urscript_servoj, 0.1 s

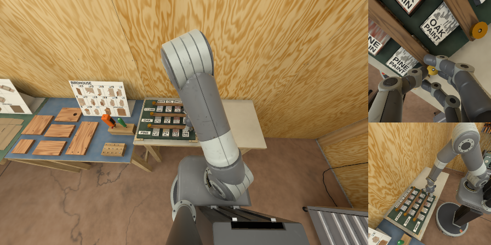R joints -41 36 -24 133 33 18 27, 433 99 69, 5 -7 -100, 68 -73 8, 19, tips 0 -15 175, 30 -3 173, 0 27 178, -30 -8 172. Torso joints 866. Base. Camera 5 158 879, 50 1 -87, 1 -100 0
servoj([-0.7083, 0.6243, -0.4253, 2.3169, 0.5695, 0.3209, 0.4716])
rq_move(224)
set_thumb([0.000, -0.015, 0.175])
set_index([0.030, -0.003, 0.173])
set_middle([0.000, 0.027, 0.178])
set_ring([-0.030, -0.008, 0.172])
set_torso([0.866])
set_base([0.000, 0.000, 0.0000])

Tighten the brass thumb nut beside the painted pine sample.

servoj([-0.7099, 0.6252, -0.4265, 2.3148, 0.5681, 0.3223, 0.4733])
rq_move(249)
set_thumb([0.000, 0.005, 0.164])
set_index([0.030, -0.002, 0.173])
set_middle([0.000, 0.009, 0.172])
set_base([0.000, 0.000, -0.0003])
